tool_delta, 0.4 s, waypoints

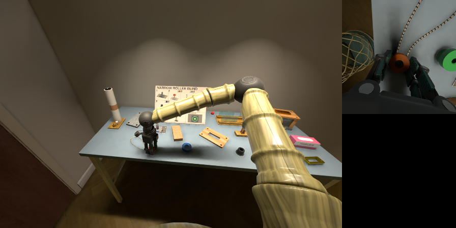R -124 585 478, 0 100 0, 30 0 95, 45. Head -11 34. Camera 608, 0 56 83, 100 0 0

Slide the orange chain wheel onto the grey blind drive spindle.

R500501370500500452494
